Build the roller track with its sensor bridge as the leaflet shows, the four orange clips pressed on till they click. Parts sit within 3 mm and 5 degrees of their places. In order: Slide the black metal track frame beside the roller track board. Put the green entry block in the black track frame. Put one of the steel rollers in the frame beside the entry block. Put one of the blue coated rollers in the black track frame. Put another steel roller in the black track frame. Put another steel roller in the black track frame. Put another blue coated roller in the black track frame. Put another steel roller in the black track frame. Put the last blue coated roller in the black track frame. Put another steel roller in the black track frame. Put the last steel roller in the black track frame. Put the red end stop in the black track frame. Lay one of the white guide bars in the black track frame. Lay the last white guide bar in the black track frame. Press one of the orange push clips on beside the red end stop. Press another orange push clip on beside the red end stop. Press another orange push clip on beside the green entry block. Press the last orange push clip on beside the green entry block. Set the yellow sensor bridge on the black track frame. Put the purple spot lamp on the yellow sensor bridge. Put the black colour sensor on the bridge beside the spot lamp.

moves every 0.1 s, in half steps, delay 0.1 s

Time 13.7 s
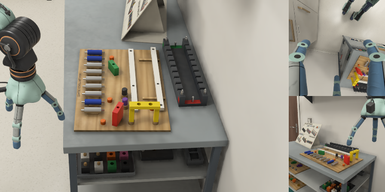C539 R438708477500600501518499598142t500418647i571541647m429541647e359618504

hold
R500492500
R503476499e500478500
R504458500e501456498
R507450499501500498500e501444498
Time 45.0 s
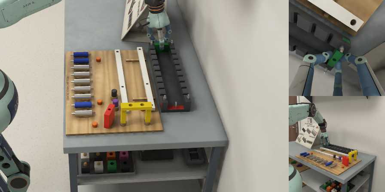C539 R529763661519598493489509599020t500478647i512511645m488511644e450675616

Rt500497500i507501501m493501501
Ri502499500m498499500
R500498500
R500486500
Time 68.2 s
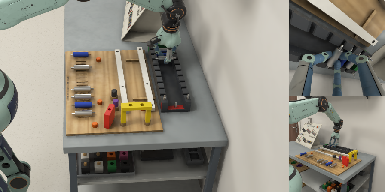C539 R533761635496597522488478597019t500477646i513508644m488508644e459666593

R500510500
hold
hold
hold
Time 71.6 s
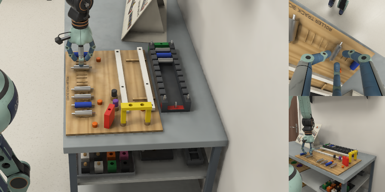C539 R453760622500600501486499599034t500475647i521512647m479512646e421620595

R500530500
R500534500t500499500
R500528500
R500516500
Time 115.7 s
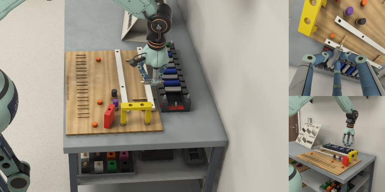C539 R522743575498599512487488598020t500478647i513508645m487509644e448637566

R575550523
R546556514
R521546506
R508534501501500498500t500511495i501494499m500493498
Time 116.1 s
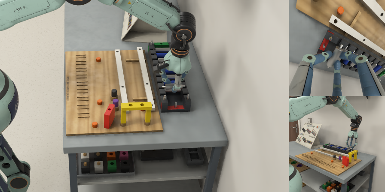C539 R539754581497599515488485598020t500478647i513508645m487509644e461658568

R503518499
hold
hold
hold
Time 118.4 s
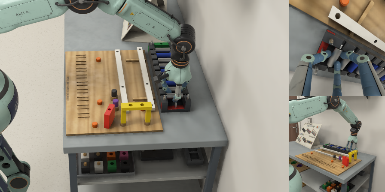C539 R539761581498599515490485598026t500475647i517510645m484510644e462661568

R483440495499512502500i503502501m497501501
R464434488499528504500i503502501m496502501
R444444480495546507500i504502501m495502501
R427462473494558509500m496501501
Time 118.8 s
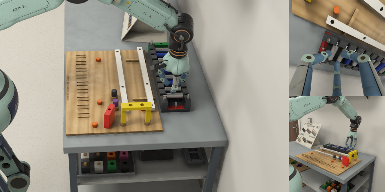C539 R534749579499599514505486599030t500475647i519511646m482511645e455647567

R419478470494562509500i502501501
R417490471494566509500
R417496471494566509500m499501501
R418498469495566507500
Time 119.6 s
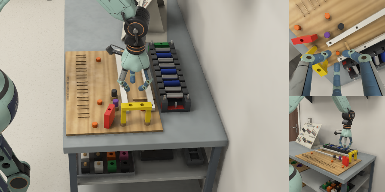C539 R499744566500600507586496551034t500475647i522512647m478513647e433622563

R431496462494566504500
R446496457494564504500
R465496452495560502500
R486504449495552502500
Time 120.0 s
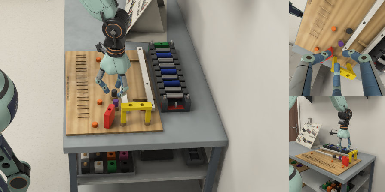C539 R487744558501600503600499510034t500475647i522512647m478513647e427617561

R500516451495544502500
R507524460497532501500
R504528478498516499500
R500520494
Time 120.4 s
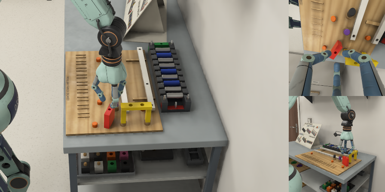C539 R486747548500600501597500477034t500475647i522512647m478513647e428619557

R500510500500500500500
hold
hold
hold
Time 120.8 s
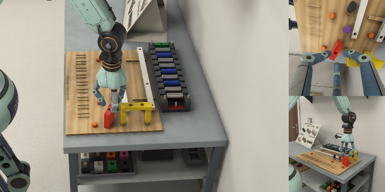C539 R486749547500600501597500475034t500475647i522512647m478513647e430620556

R499516502t500495500i504503500m496502500
R499534502
R502538501
R500532500
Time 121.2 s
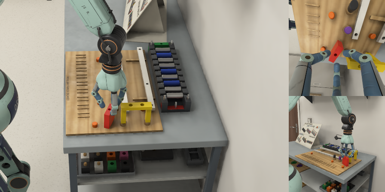C539 R486753547500600501597500475040t500472647i524514647m476514647e432622556

R500518500
R500506500
hold
hold
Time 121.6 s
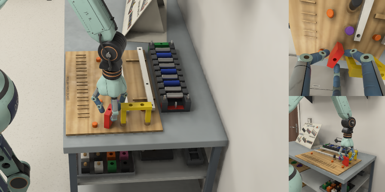C539 R486757547500600500597500475044t500470647i526515647m474515647e435624556

Rt500513500i490494500m511494500
hold
Rt500514500i489494500m511494500
Rt500502499i495497499
Ri494496499m500499499
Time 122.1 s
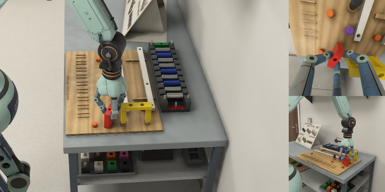C539 R486757547500600500597500475025t500480648i518511648m483511648e435624556

Rt500507497i495496497m505496497
Rt500514495i491493495m510493494
Rt500519493i487491492m516489491
Rt500518492i484488490m517488490
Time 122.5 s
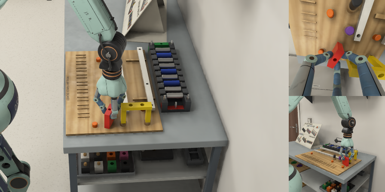C539 R486757547500600500597500475020t500481648i514511646m486511646e435624556

Rm514488492
Ri489489492m512488492
hold
hold
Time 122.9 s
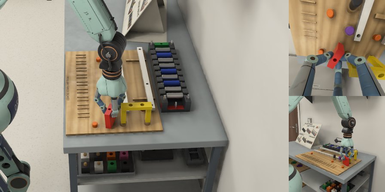C539 R486757547500600500597500475014t500482648i508510644m492510644e435624556

R500486500
R500468500500502500500
R499438502
R499416504500502500500
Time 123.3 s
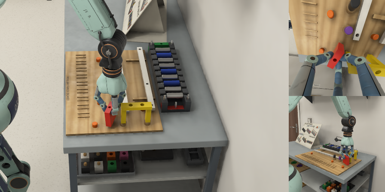C539 R486753547500600501597500474013t500482648i508510644m492510644e430620557

R496412509500504500500
R496422516501508503500
R503450525501518503500
R517476533502528501500
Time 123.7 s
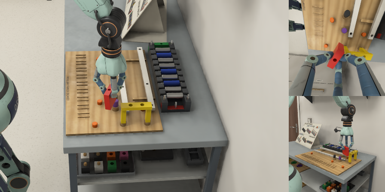C539 R485735550500600501595500469013t500482648i508510644m492510644e420614559

R549494539504540501500
R581498539504554501500
R606502536505562504500
R620500535505566504500i492489494m508488493
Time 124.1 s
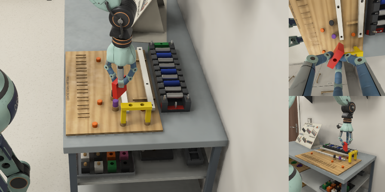C539 R498733558499600503579502439013t500482648i508510644m493510644e431620561

R625502533506566502500
R625504533504566501500
R619516530503564503500
R609530529503558503500
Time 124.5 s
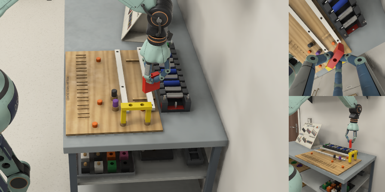C539 R524734566498600507541507409013t500482648i508510644m493510644e449638563

R584548521504544501500
R557556514503530499500i493488495
R527548507501514498500
R510534502501506498500
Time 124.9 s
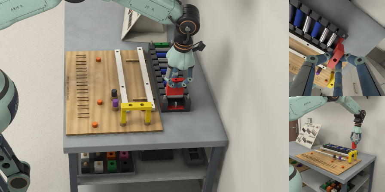C539 R540744570497600509513509401013t500482648i507510644m493510644e459655564

R503516499
R501506498
hold
hold
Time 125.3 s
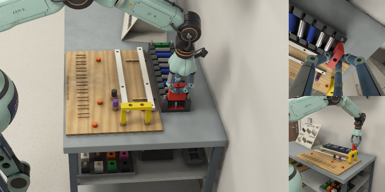C539 R541747570498600510511510401013t500482648i507510644m493510644e460656564

R500512500499500497500i494488494m507487494
R500526500
R500536500501502498500
R500538500
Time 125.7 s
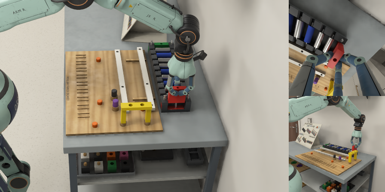C539 R541752570499600509511509401013t500482648i507510644m493510644e460657564

R500532500500500500500
R500522500
R500512500
hold
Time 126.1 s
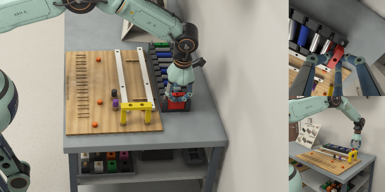C539 R541757570499600509511509401013t500482648i507510644m493510644e461660564

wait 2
Rt500509496i497494497m504494497
Rt500499500i499500500m501500500
Rt500498500i502501500m498501500
Rt500496500i504502500m496502500
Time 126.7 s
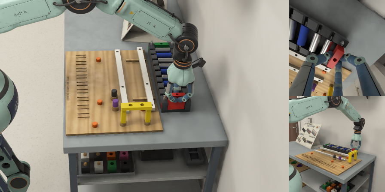C539 R541757570499600509511509401014t500481648i508510644m493510644e461660564

Rt500491499i511504501m488504501
Rt500490499i515504502m485504502
Rt500495499i512503502m488503502
Ri507501501m493501501
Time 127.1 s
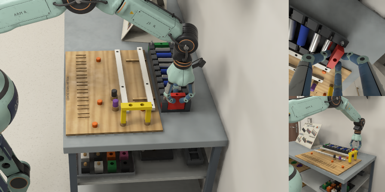C539 R541757570499600509511509401031t500472647i516513645m483514645e461660564

Ri503500501
Rt500501500
R500492500
R500478500
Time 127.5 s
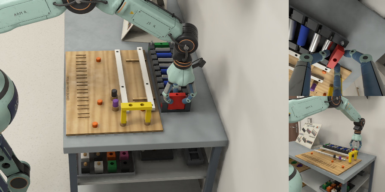C539 R541757570499600509511509401040t500471647i524515647m477515646e461659564

R495464507500494500500
R488458519499482497500
R480464535499466493500
R470476553497448490500i501499500
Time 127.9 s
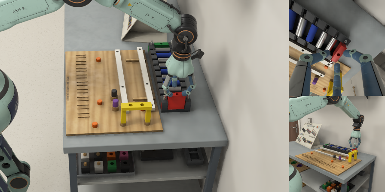C539 R539749574501600509524508403040t500472647i524515647m477515646e458652566

R463492565496438490500
R460500568495434491500
R460506568495432491500
R460510568493430491500
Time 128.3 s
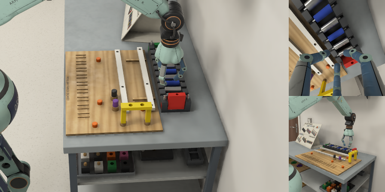C539 R531748586504600507563502422040t500472647i524514647m477515646e453644572

R460510568493432491500
R461512571493432491500
R462514569490434492500
R460518568490432492500
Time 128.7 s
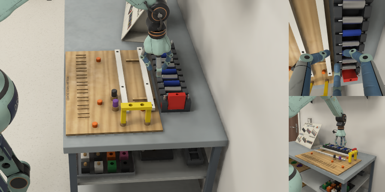C539 R523751601509599504593493464040t500472647i524514647m477515646e448639580

R465522561492440493500
R471524551493450495500
R479526537493462497500
R487528523496478499500
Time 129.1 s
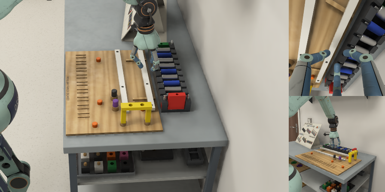C539 R516755613513599502599487506040t500472647i525514647m477515646e444637587

R494522510498490499500
hold
hold
hold
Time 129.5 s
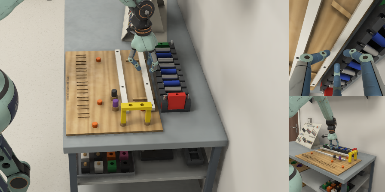C539 R514759615514599502598486513040t500472647i525514647m477515646e445639590

R499514502
R499528502
R500532500
R500526500
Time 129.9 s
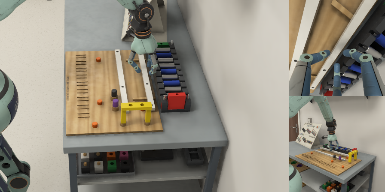C539 R514763616513599502598486513040t500472647i525514647m477515646e446640590

R500514500
hold
hold
hold
Rt500513500i489494500m509494501
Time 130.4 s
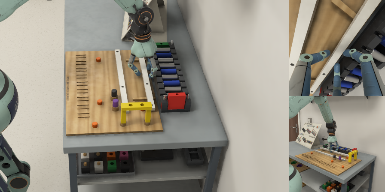C539 R514765616513599502598486513040t500472647i525514647m477515646e447642591

hold
Rt500512500i489494500m510493500
Rt500502498i497498498m502498498
Rt500505496i494495495m505495495
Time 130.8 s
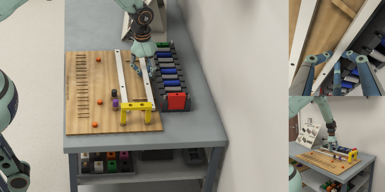C539 R514765616513599502598486513026t500479649i517512648m483512648e447642591

Rt500509494i490492492m510493492
hold
Rt500512495i491493495m509493496
hold
